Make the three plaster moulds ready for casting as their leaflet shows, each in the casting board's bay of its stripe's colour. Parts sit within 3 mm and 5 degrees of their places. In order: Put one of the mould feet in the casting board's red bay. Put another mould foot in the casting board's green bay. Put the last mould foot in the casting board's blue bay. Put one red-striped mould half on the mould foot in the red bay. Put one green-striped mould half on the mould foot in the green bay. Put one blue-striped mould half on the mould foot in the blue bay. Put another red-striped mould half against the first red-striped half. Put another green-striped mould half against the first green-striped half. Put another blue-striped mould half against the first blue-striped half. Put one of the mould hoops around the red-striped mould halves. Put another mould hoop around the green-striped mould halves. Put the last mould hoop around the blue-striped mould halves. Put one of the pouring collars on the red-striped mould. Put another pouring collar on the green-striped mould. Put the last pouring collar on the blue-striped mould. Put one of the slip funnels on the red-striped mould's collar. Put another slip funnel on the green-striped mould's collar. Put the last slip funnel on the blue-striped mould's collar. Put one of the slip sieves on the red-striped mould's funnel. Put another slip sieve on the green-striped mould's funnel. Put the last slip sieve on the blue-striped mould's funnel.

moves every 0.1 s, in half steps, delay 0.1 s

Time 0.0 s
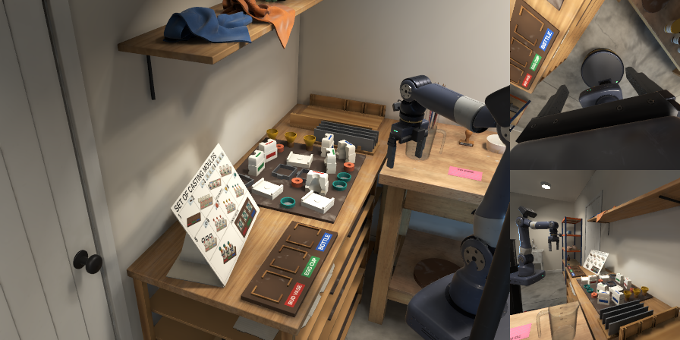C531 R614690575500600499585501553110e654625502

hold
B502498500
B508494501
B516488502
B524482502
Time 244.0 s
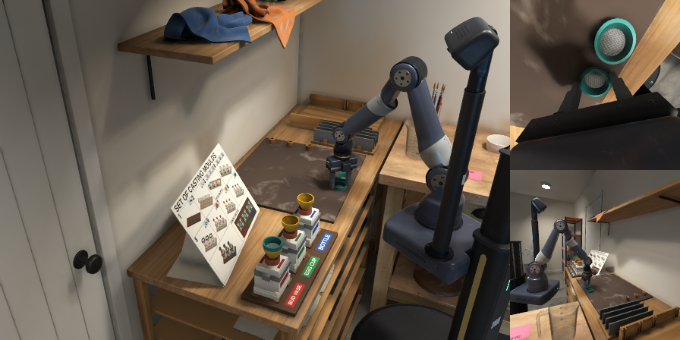C531 R582763659500600500596500529055e622637627

R499460494
R492436483
R485420468500496500500
R472410447500494500500
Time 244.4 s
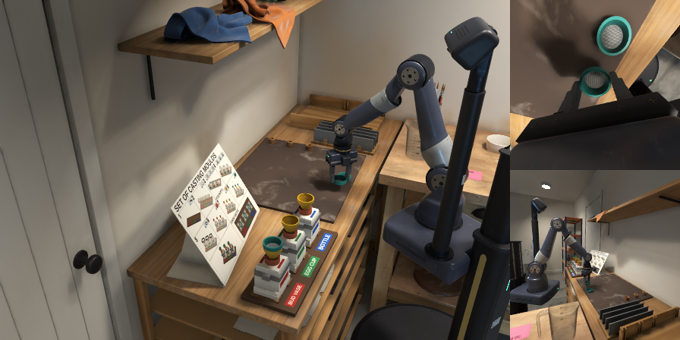C531 R580750656500600500595500530055e629633621

R464414428500492500500
R458426417498490500500
R454434410498488500500
R451444404498486500500
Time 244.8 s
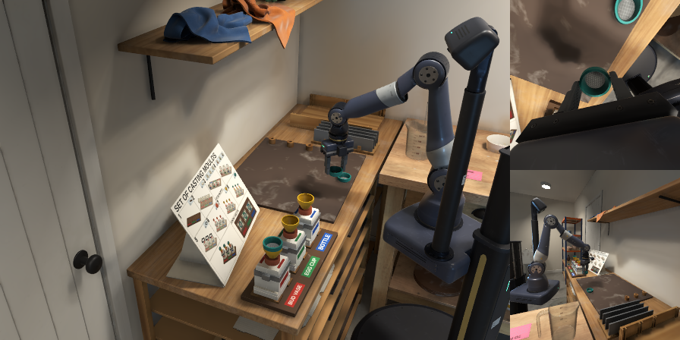C531 R571734638500600501593499537055e635629610

R450450400498484500500
R448456399498484500500
R447460397498482500500
R447464395500480500500
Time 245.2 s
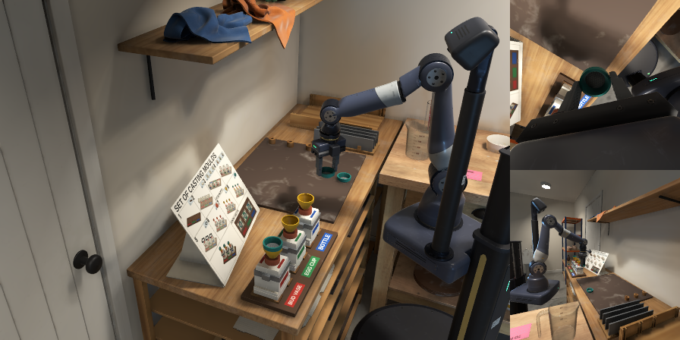C531 R560724617500600500587499549055e634629604

R445466395500478500500
R445466395498478500500
R445468395498480500500
R447470397498482500500
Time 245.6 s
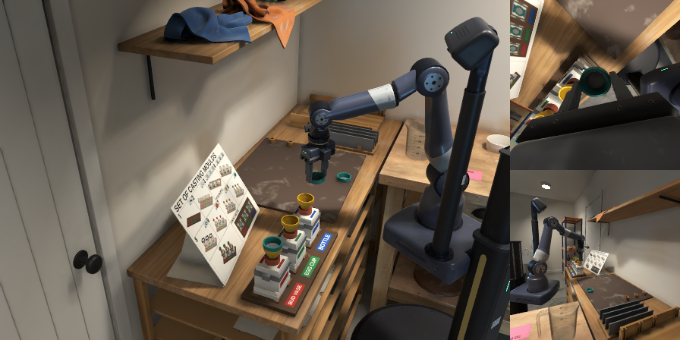C531 R547716594501600501579499562055e627631598

R447472397498482500500
R447476395498482500500
R447482395500484500500
R447490395500486500500
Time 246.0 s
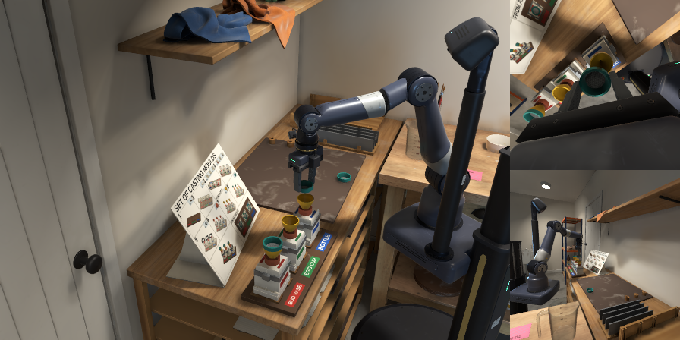C531 R535711571501600501570498572055e615637589

R450500402498488500500
R460518421498490500500
R471532441
R483534467498496502500
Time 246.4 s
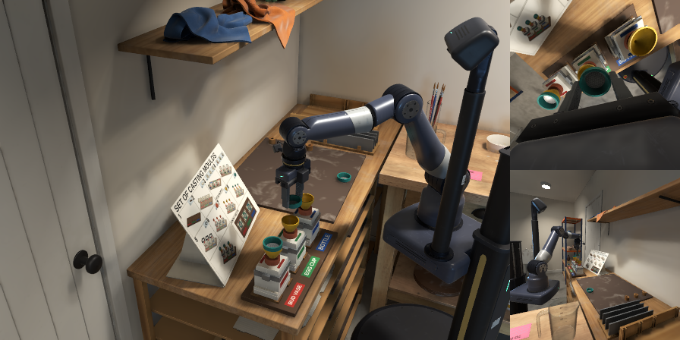C531 R526714554502600501565498576055e604646580

R493528487
R500518498
R502506500
hold
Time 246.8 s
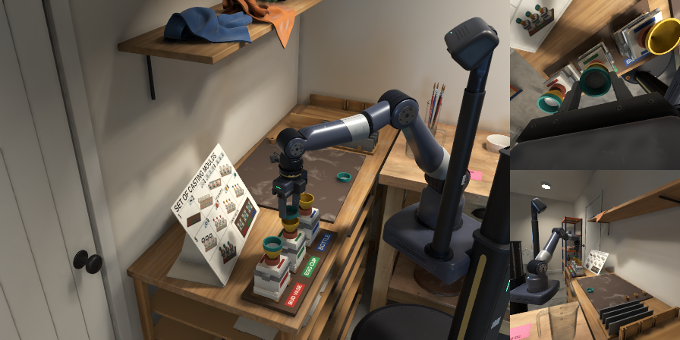C531 R524719552500600500564499577055e603647579

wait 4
R503498503
hold
hold
hold
R504506501
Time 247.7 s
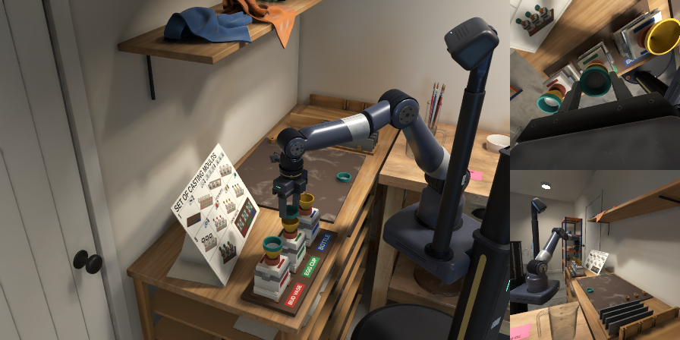C531 R525719552500600500564499577055e603647579

R506514501502500502500
R506516501
R504514501500500502500
R502516502
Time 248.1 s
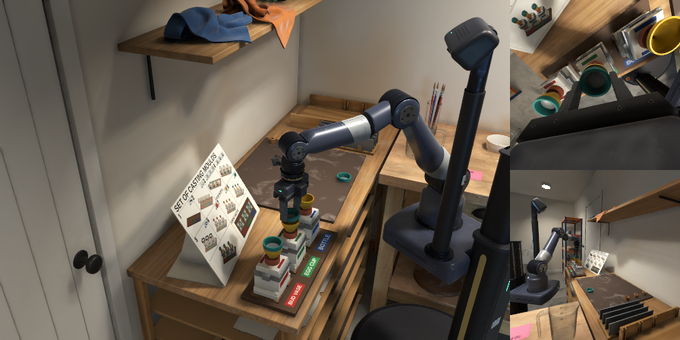C531 R525722552500600501564499577055e604647579

R502518502
R502512502
hold
hold
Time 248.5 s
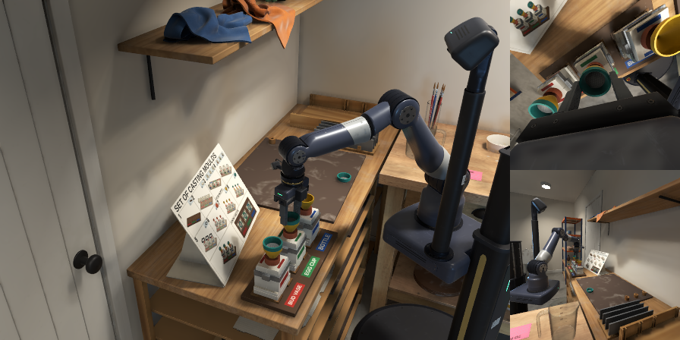C531 R526725552499600501564499577055e603647579

R500500502500500500519
hold
hold
R502498500
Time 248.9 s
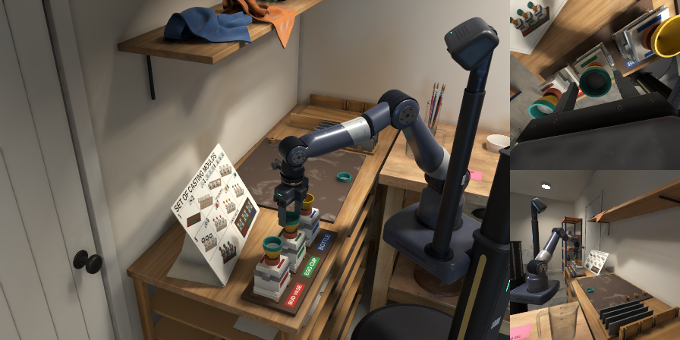C531 R525725552500600501564499577074e603647579

hold
hold
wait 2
R502480502
R503460505
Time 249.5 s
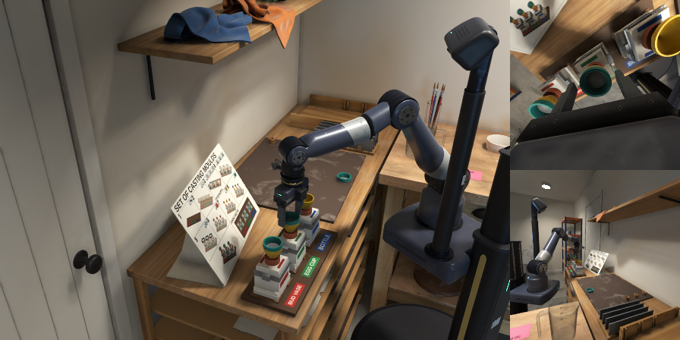C531 R525723552500600501564499577074e603647579

R510438518500502500500
R521430539500504500500
R537450570500506500500
R550480598500510500500
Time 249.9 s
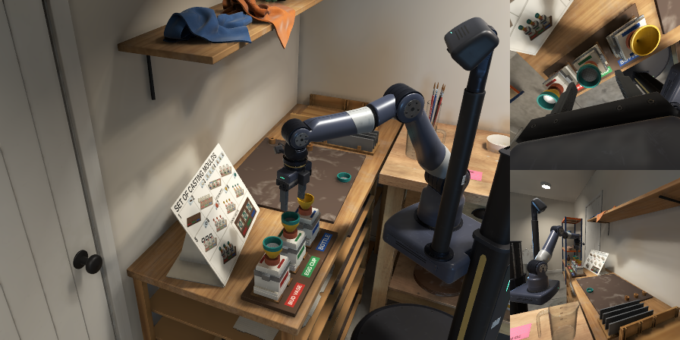C531 R530711560499600501566499575074e610641584

R554504609500512500500
R556518611500514500500
R556524609500514500500
R556526609500516500500
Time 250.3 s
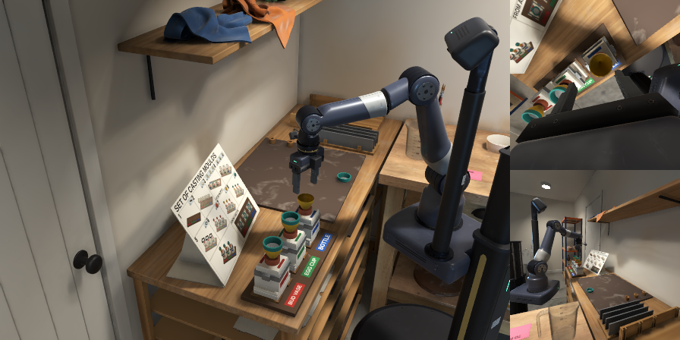C531 R542714584499600501573500568074e623633594

R556526609500516498500
R556526609502516498500
R556526609502518500500
R556526609500518500500
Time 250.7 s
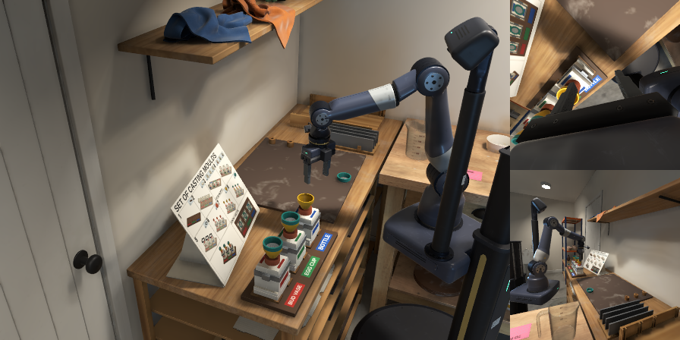C531 R554720607500600500581500558074e631629601

R556526611500518500500
R556528609502518500500
R556528609502516500500
R556528607500516500500
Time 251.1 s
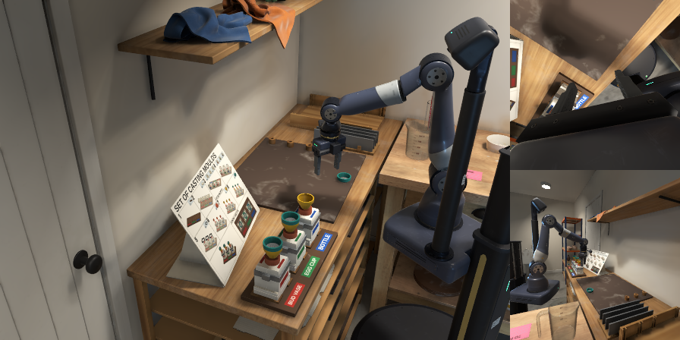C531 R566727630500600500588500547074e636628607

R556530607500516500500
R556536609502514500500
R554540607502512500500
R553544603502512498500
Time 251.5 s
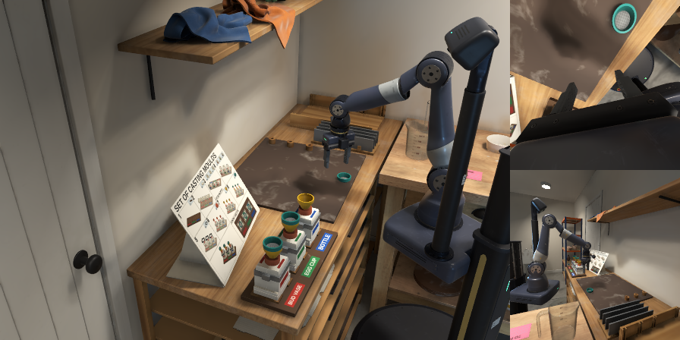C531 R578734653499600500593501537074e636629614

R550552598502512498500
R544558589502510500500
R534560571500506500500
R525558550500504500500
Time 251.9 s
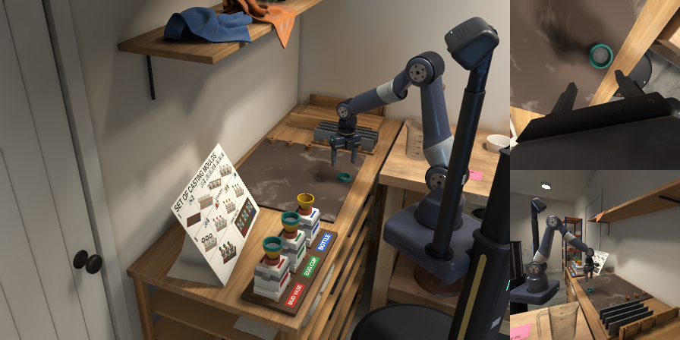C531 R587747671500600499595500531074e632633626

R514548528
R507536513
R503520503
hold
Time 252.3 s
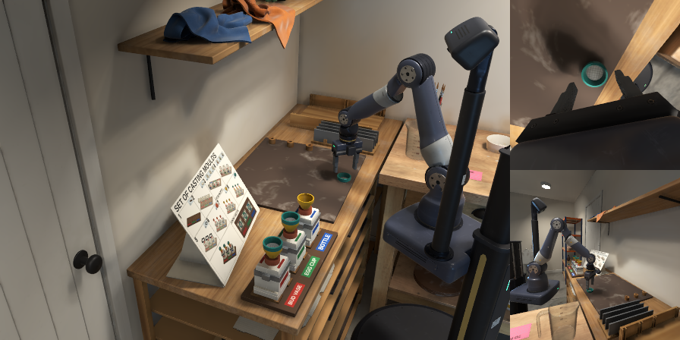C531 R589755675500600499596500530074e629636632

hold
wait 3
R500500498
hold
hold
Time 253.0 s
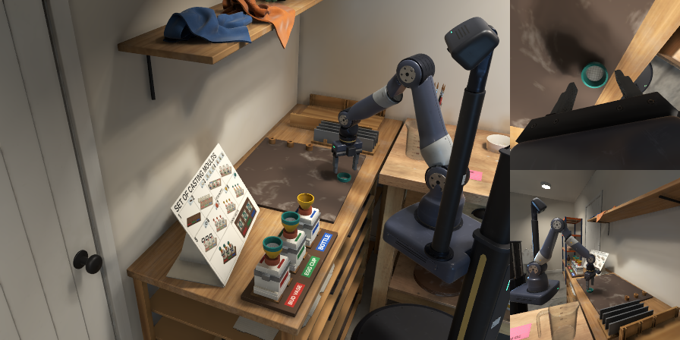C531 R589755675500600500595500530074e629636632

hold
R502512500
R502526498
R502532500
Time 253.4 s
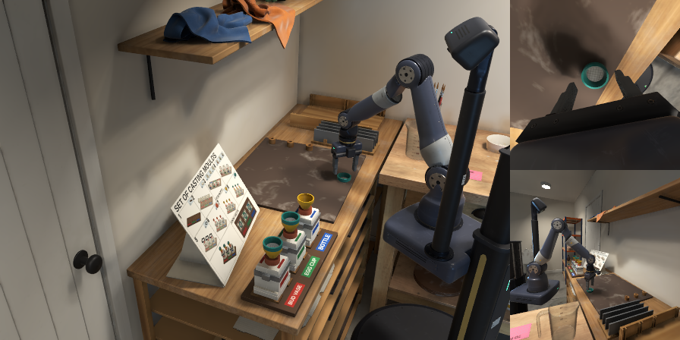C531 R589758675500600500596500530074e627637633

R502530500
R502522500
R502512500
hold
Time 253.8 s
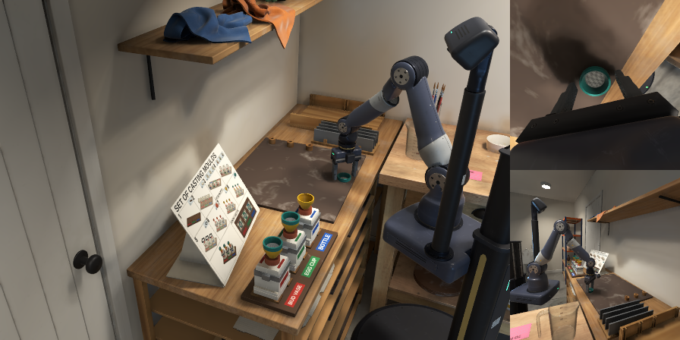C531 R589763675500600500596500530074e625639635

hold
hold
R500498498500500500460
R500500498500500500460
R502500500500500500460
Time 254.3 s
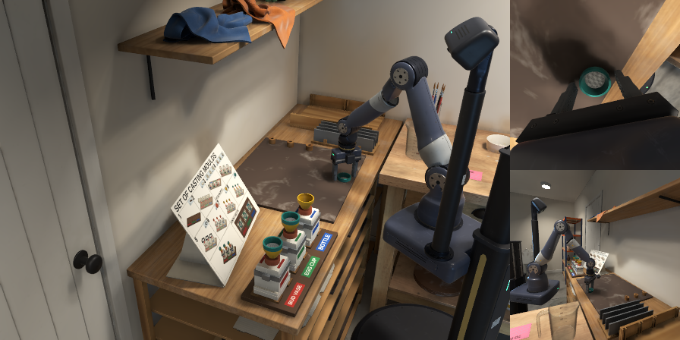C531 R589763675500600500596500530064e625639635

R502498500500500500460
R502498500500500500490
R502498500500500502490
R502500500500500502490
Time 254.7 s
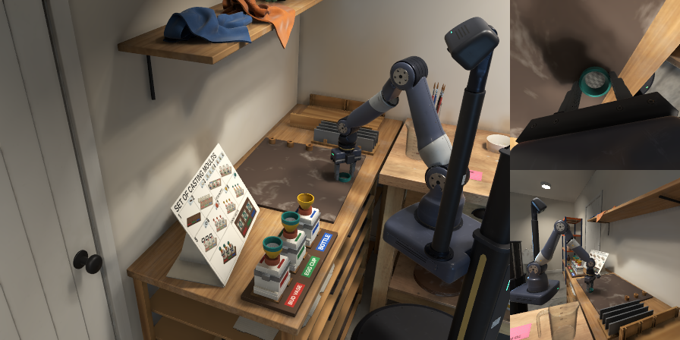C531 R589763675500600500596500530054e625639635

hold
hold
hold
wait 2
R500480498
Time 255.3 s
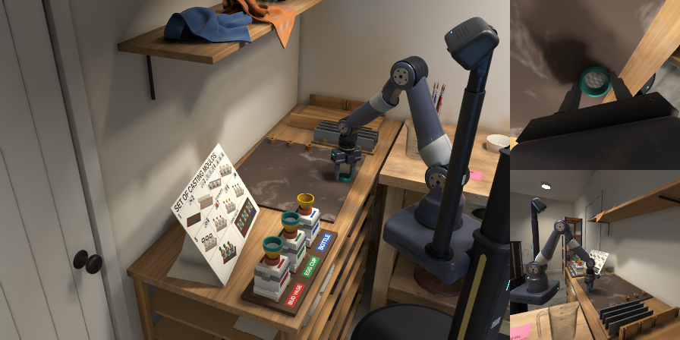C531 R589763675500600500596500530054e625639635

R499458494
R491432479500498500500
R484416463500496498500
R471412441500492500500
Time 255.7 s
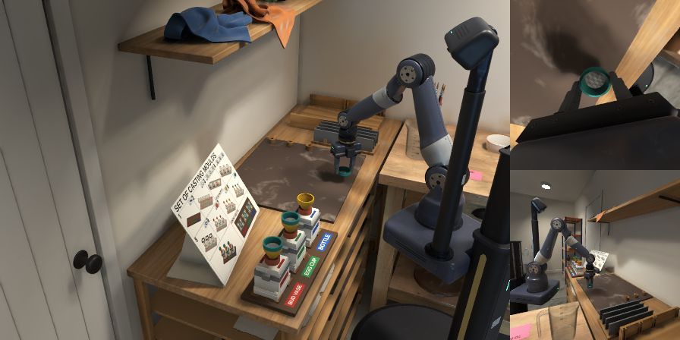C531 R586750670500600500595500531054e630634627

R461420422500490500500
R454430408500486500500
R450440402498484500500
R447448397498482500500
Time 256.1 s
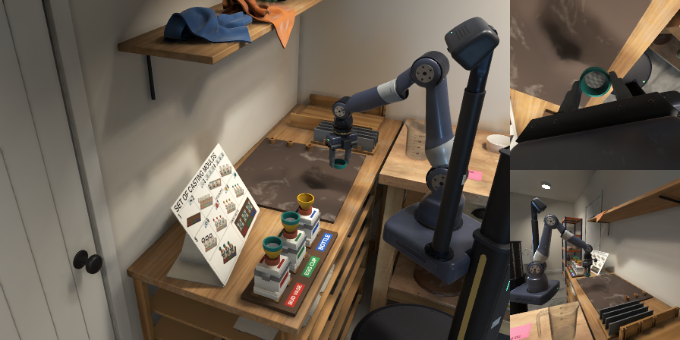C531 R577734652500600501592500540054e636629614

R447458397498480500500
R447466397498476500500
R448470399498474500500
R447472397498476500500
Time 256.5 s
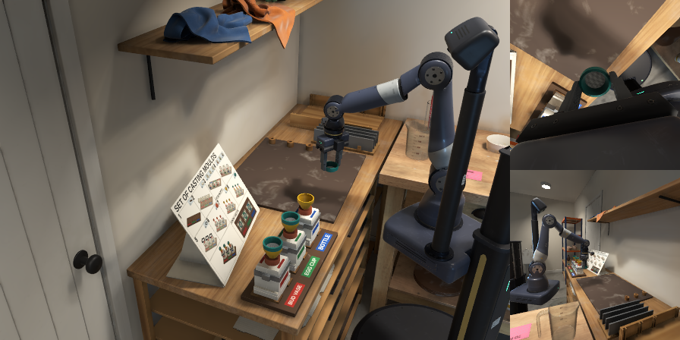C531 R565726630500600500583499555054e636628607

R444474391498476500500
R444476389498478500500
R444476389498478500500
R444478393498480500500
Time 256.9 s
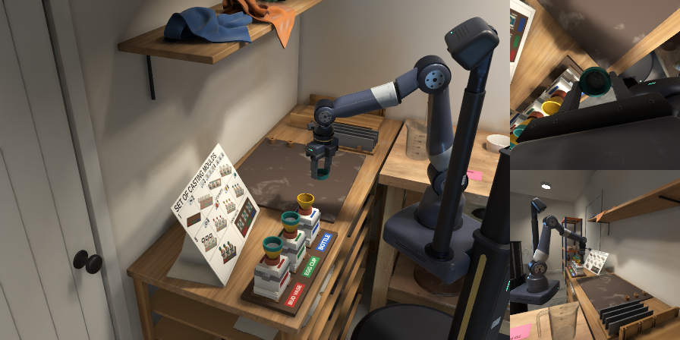C531 R552720606500600500573499569054e630630601

R447482397498482500500
R454488410498486500500
R461494424498490500500
R473502449498494500500
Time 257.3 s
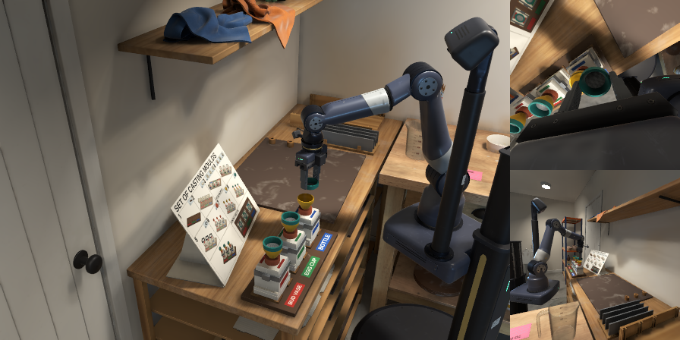C531 R542718587501600500565500576054e621633595

R485508468500496500500
R493508485
hold
hold
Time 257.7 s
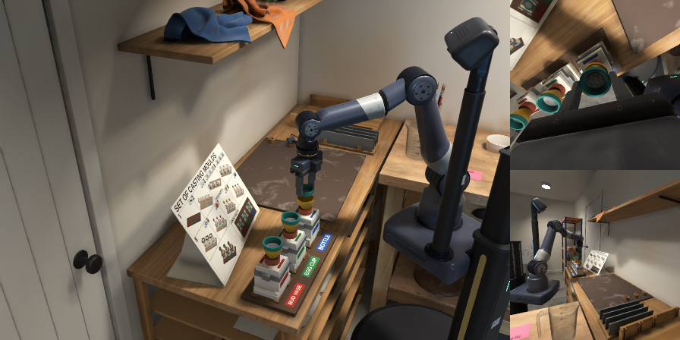C531 R539719582501600500564499577054e619635594

R502498502
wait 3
R502498502
hold
hold
R506508501500500502500
R508514498
R506514499500500502500
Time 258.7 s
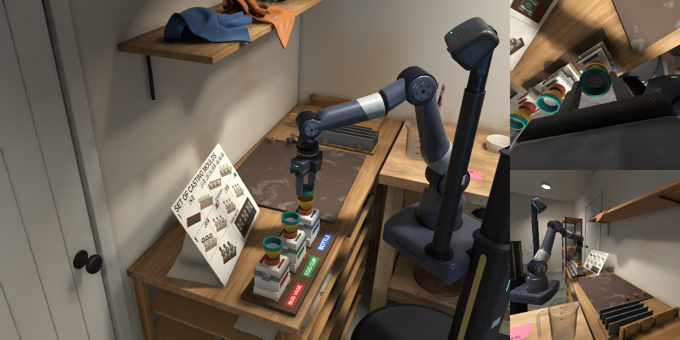C531 R540720582500600500564500577054e619634594

R502512502
R502516502
R502520502
R502514500
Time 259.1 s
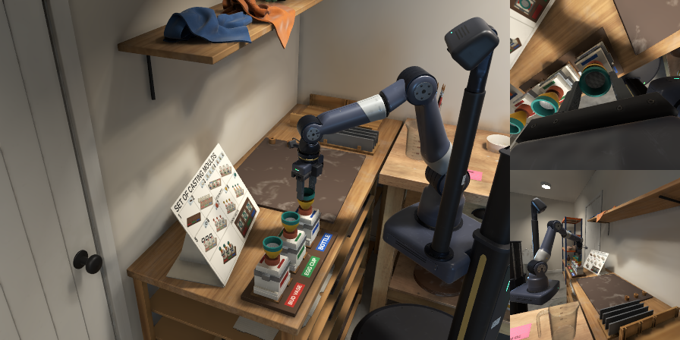C531 R540724582500600500564500577054e618635593

hold
hold
R502500502500500500520
hold
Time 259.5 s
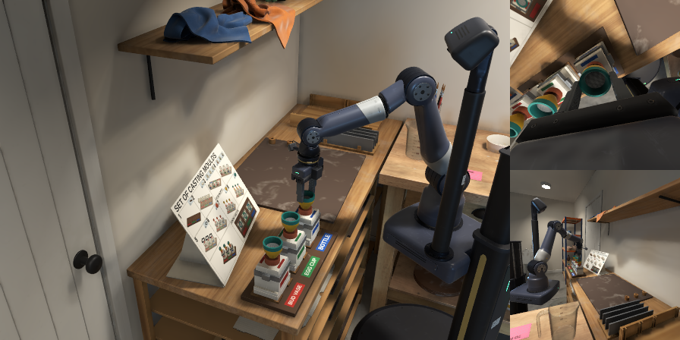C531 R540725582500600500564500577056e618635593

hold
hold
hold
hold
R502482500500500500536
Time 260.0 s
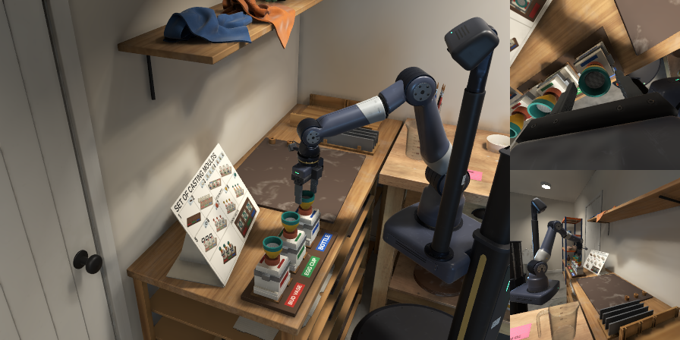C531 R540725582500600500564500577074e618635593

R506462499
R521442491
R537430484
R558432475
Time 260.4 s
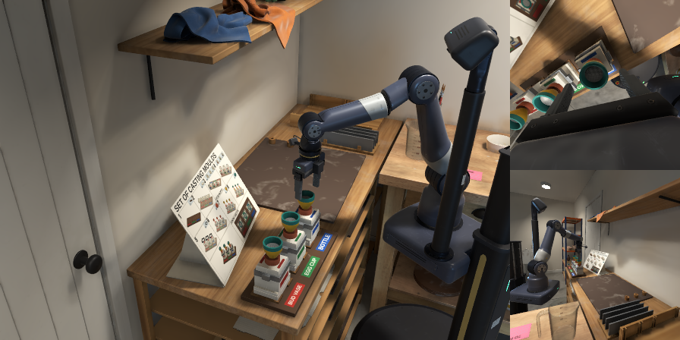C531 R543716581500600500564500577097e625632594

R573442470
R575456468500500500500
R566468472
R547480480
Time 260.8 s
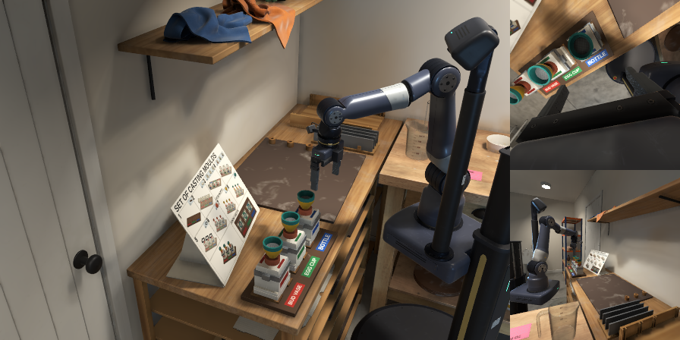C531 R557705574499600501564500577110e639628594

R530486489
R518492496
hold
hold
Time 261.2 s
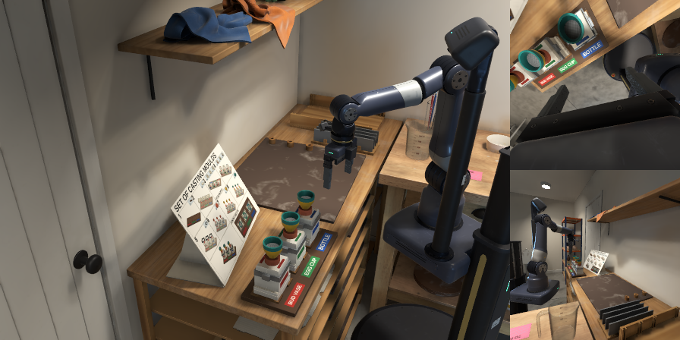C531 R563702572500600501564500577110e642627595

hold
hold
hold
hold
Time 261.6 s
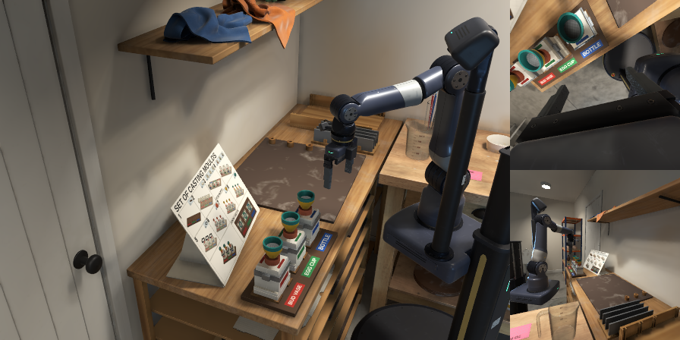C531 R563702572500600501564500577110e642627595

hold
hold
hold
hold
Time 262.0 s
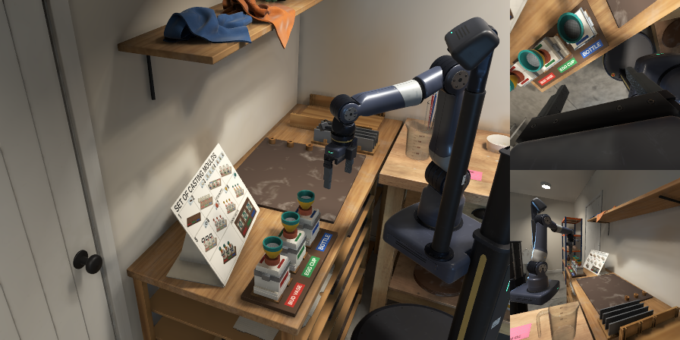C531 R563702572500600501564500577110e642627595

hold
hold
hold
hold
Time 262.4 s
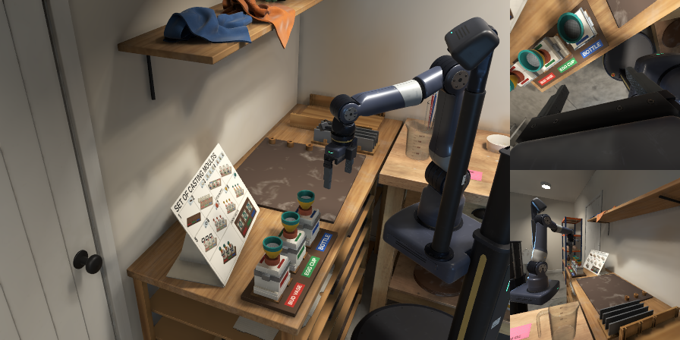C531 R563702572500600501564500577110e642627595

done
